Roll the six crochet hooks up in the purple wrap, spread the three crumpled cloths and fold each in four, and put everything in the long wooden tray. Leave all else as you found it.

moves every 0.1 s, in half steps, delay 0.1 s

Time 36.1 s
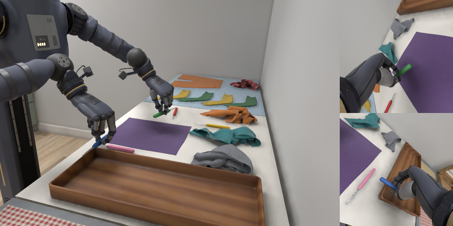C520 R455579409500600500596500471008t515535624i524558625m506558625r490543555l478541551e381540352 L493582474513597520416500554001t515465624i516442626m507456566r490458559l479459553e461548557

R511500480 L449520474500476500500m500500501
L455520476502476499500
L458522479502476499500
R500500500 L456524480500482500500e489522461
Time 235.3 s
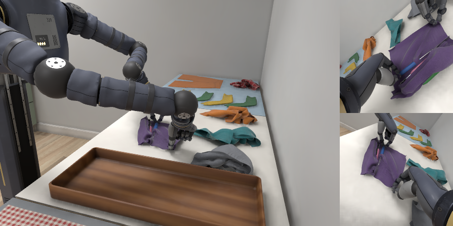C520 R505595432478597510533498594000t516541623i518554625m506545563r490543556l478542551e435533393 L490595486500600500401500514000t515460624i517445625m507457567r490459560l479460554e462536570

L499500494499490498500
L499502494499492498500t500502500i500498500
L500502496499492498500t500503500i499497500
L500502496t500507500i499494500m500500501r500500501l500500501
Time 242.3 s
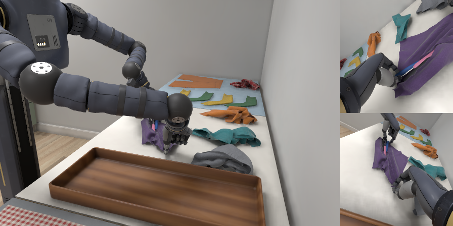C520 R501595425478597510533497594000t514541623i518555625m506545563r490543556l478542551e431535386 L490595491502600500400502506002t516466625i516443626m506455562r490458556l478458551e460535573

L500498520
L500498524
L500498524
L502500523
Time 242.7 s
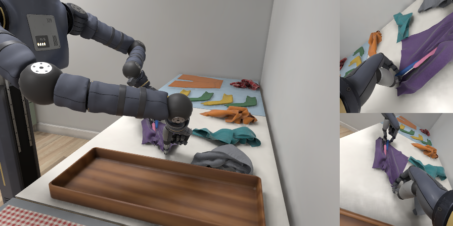C520 R501595425478597510533497594000t514541623i518555625m506545563r490543556l478542551e431535386 L490595495502600500400502506002t516466625i516443626m506455562r490458556l478458551e458534577

L502500523
L500498524
L499498522
L501498522
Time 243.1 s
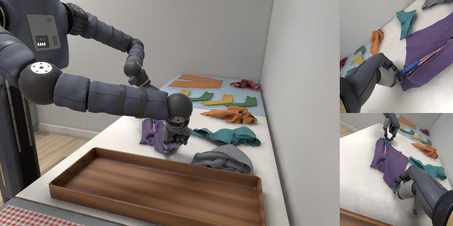C520 R501595425478597510533498594000t514541623i518554625m506545563r490543556l478542551e431535385 L490594500502600500400502506002t516466625i516443626m506455562r490458556l478458551e456532582

L501498522
L502500523
L501500522
L501498513
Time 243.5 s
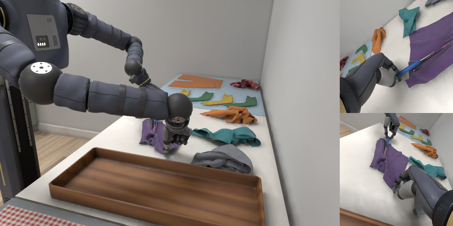C520 R501595425478597510533498594000t514541623i518554625m506545563r490543556l478542551e431535385 L491594505502600500400502506002t516466625i516443626m506455562r490458556l478458551e453530586

hold
hold
hold
hold
R501500497
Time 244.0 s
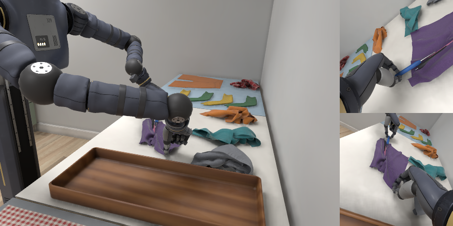C520 R501595425478597510533498594000t514541623i518554625m506545563r490543556l478542551e431535385 L491594506502600500400502506002t515466625i516443626m506455562r490458556l478458551e453529586

R503502497t502507497i500490496m500499502r500499502l501499501
R505502496t502498500i499500499m500500506r500499504l501499503
R505502496t502492502i498506501m500499509r500499506l501498504
R504500494t502487502i498512501m500499505r500499505l501498507
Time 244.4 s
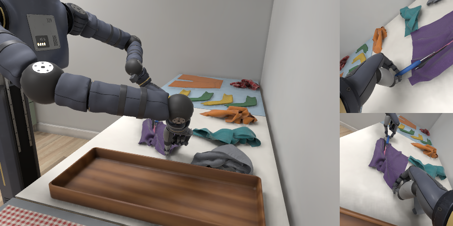C520 R502595424478597510533498594000t515537624i516557625m506544570r490541561l479540555e431534387 L491594506502600500400502506002t515466625i516443626m506455562r490458556l478458551e453529586

R502498495t501487502i498513501m500500502r500500502
R501484497497506497500t500493500i499507500m500500502r500500502l500499504e490490478
R498472501495514493500t500499500i500501500r500500502e478488455
R494468501494518492500m500500502
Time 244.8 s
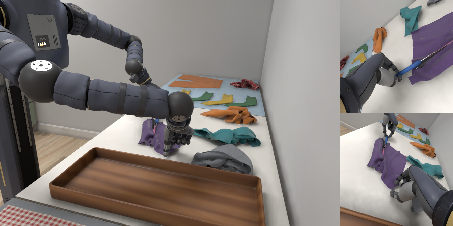C520 R502592423481598509537499593013t515527624i515567626m506544572r490541564l479539560e429533382 L491594506502600500400502506002t515466625i516443626m506455562r490458556l478458551e453529586

R492474501494520492500t500503500m500500502r500499503
R492480506495526493500t500501500i500498500r500500502
R489484509495532493500t500501500r500500501
R483484516495534493500t500505499i500494499m500500499r500500499l500500499
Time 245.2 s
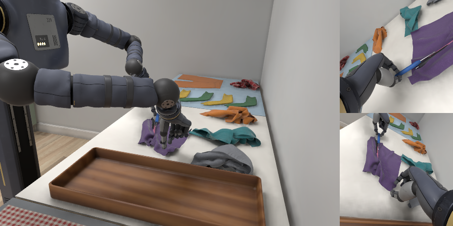C520 R501587424488599507555500584010t515529625i515565626m506544574r490541566l479539560e422531372 L491594506502600500400502506002t515466625i516443626m506455562r490458556l478458551e453529586

R477484521495534493500t500501500i500498500m500499500r499500500l501500500
R473486527494534492500t500505499i500495499m500500499r500500499l500500499
R472488532494534492500t500499500i500501500m500500501r500500501l500500501
R471490534497534493500t500504499i500496499m499500500r500499500l500500499
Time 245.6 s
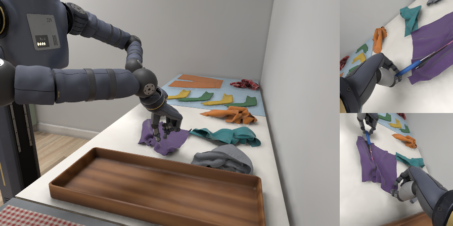C520 R495584430496600505574500567004t515533624i516560625m506544573r490540565l479539559e416530365 L491594506502600500400502506002t515466625i516443626m506455562r490458556l478458551e453529586

R471494533497536493500t500500501i500500501m500500501r500500501l500500501e488496488
R471496528495536493500t500503499i500496499m500500499r500500499l500500499
R474496526495534493500t500500501i500500501m500500501r500500501l500500501
R479500522497532497500
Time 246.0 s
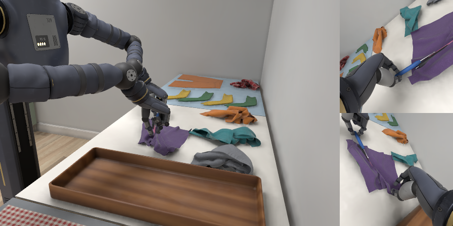C520 R489583436502600502589497546001t515535624i516558625m506544574r490540566l478539559e414531364 L491594506502600500400502506002t515466625i516443626m506455562r490458556l478458551e453529586

R483500521499532498500t500498501m500500501r500500501
R484504518500530500500t500501500
R483506516500530500500i500498499l501500499
R483508516500530500500t500502500
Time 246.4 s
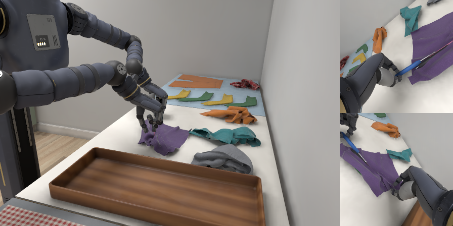C520 R485584441503600501598496521001t515535624i516558625m506543575r490540567l479539560e414536367 L491594506502600500400502506002t515466625i516443626m506455562r490458556l478458551e453529586

R485510515500530500500
R485514515501528502500t500505499i501495499m500500499r500500499
R484516514499528503500t499502500i500499501
R486518513498530501500t500505498i500497499
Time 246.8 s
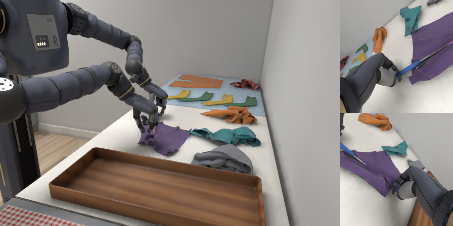C520 R482587444503600500600497499000t515538624i516556625m506543574r490540566l479539559e415542372 L491594506502600500400502506002t515466625i516443626m506455562r490458556l478458551e453529586

R486518513500528500500t500499500i500501500e509520526
R492512508500516500500i500501500m500500501
Rt500498501
hold
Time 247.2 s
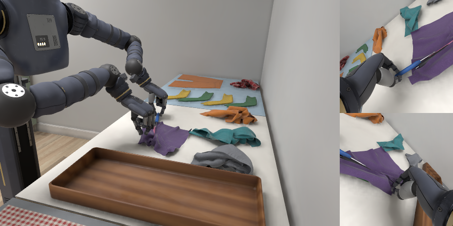C520 R481589445503600500599497489000t515537624i516556625m506543574r490540566l479539559e416545376 L491594506502600500400502506002t515466625i516443626m506455562r490458556l478458551e453529586

hold
R499514498
R500528500
R498530501
R498522501
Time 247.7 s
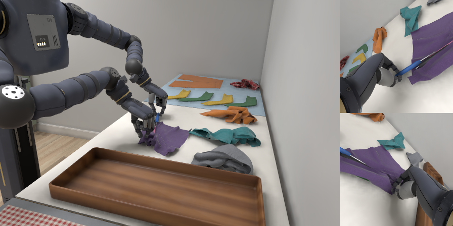C520 R480594445503600500599497489000t515537624i516556625m506543575r490540566l479539559e415547376 L491594506502600500400502506002t515466625i516443626m506455562r490458556l478458551e453529586

R500516500
R499510498
R489504496500504500500
R480500494500506500500
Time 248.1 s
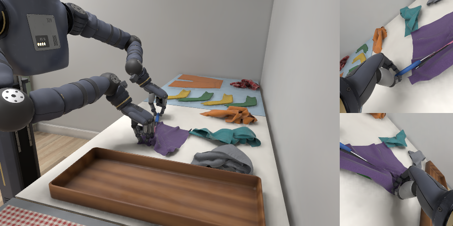C520 R480596445503600500599497488000t515538624i516556625m506543575r490540566l479539559e414548376 L491594506502600500400502506002t515466625i516443626m506455562r490458556l478458551e453529586

R477500493500506500500
R476500491500508500500
R475500493500508500500
R476500495500506500500
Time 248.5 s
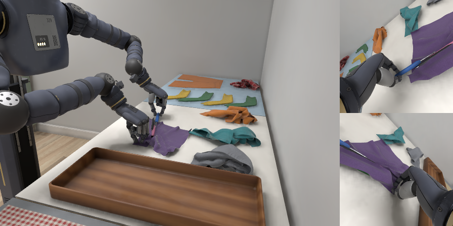C520 R475596443503600500599497483000t515538624i516556625m506543575r490540566l479539559e411549375 L491594506502600500400502506002t515466625i516443626m506455562r490458556l478458551e453529586

R476500495500506500500t499499500
R475502493498506501500e493500494
R476500495500508500500
R476500495500508500500
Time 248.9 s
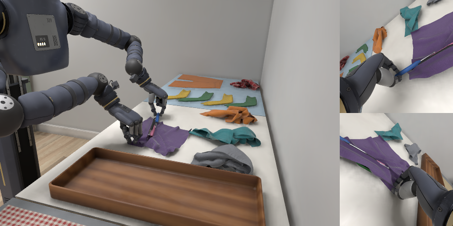C520 R470596442503600499598497478000t515537624i516556625m506543575r490540566l479539559e409550374 L491594506502600500400502506002t515466625i516443626m506455562r490458556l478458551e453529586

R475500498500506500500
R475500498500506500500
R475500498501506502500
R475502498499506503500
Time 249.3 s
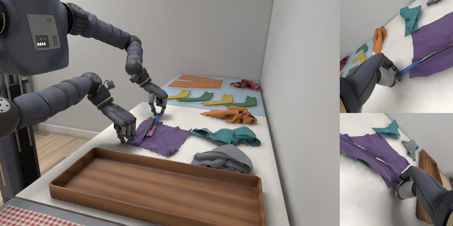C520 R464596442503600500596497473000t515537624i516557625m506543575r490540566l479539559e407552373 L491594506502600500400502506002t515466625i516443626m506455562r490458556l478458551e453529586

R475500498498508501500
R478500501500506500500
R487500501500504500500
hold
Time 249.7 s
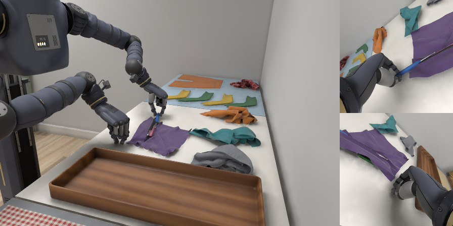C520 R459596441502600499595497468000t515537624i516556625m506543575r490540566l479539559e405553374 L491594506502600500400502506002t515466625i516443626m506455562r490458556l478458551e453529586

hold
R500500500
Lt502483494r500499500
hold
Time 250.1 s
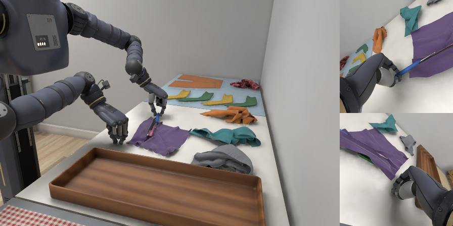C520 R459596441502600499595498468000t515537624i516556625m506543575r490540566l479539559e405553374 L491594506502600500400502506002t515466625i516443626m506455562r490458556l478458551e453529586

R499496503t501499500i500501500 L501498506
R499490512499498498500 L506494519500502500500
R498486521498496496500t500497500i499503500 L511490530
R499486527498494496500t500498500e519498513 L511488535500504500500
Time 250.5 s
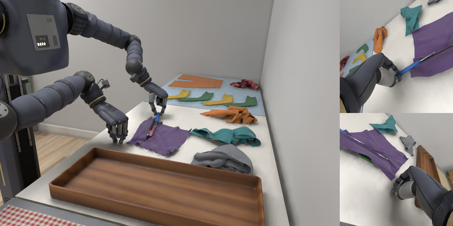C520 R459595443503600499595497469000t515536624i516557625m506543575r490540566l479539559e406554375 L492593508502600500400502507002t515465625i516443626m506455562r490457556l478458551e451527589

R504490533500494496500t500497500i500503500 L511490535500504500500
R508496542500494496500i500502500 L511490535500504500500
R513500553498492496500t500498500i500502500 L511490535
R516500561498490496500 L511488535500504500500
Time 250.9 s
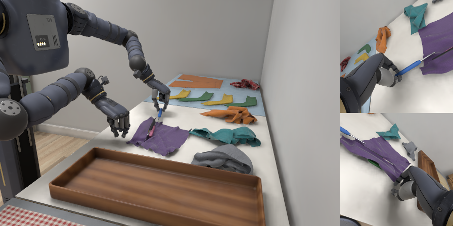C520 R460593451506600498596494474003t515533624i516560625m506544575r490540566l479539559e412555382 L494591516502600500400502510002t515465625i516443626m506455562r490457556l478458551e446522595

R516500561500490496500t500498500i499502500e532506547 L509490531
R513500555500490496500e528502540
R513500545498492496500e522502534 L502498504
R513500529i500501500e515502528
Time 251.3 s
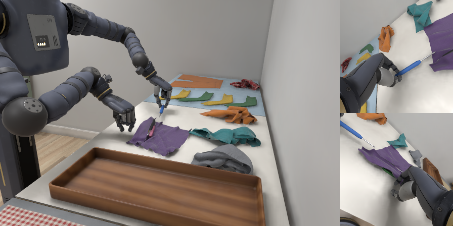C520 R464593464509600498598490481006t515531624i515562625m506544575r490540566l479539559e418556391 L496589521502600499401502511002t515465625i516443626m506455562r490457556l478458551e444519598

R513500520e511500519 L500500500
R515500513
R514500507
Lt503484495
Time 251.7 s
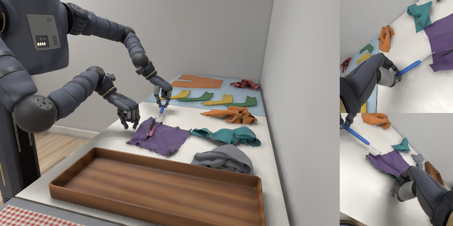C520 R467594468510599498598490482007t515531624i516562625m506544575r490540566l479539559e420556395 L496589521502600500401502511002t515465625i516443626m506455562r490457556l478458551e444519598

R502500499
hold
hold
R508500499
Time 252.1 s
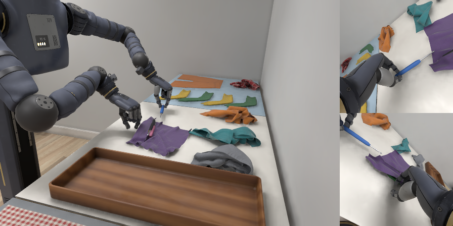C520 R468594468510599498598490482007t515531624i516562625m506544575r490540566l479539559e420556395 L496589521502600500401502511002t516465625i516443626m506455562r490457556l478458551e444519598

R514500498
R517498499
R517498499
R517500499
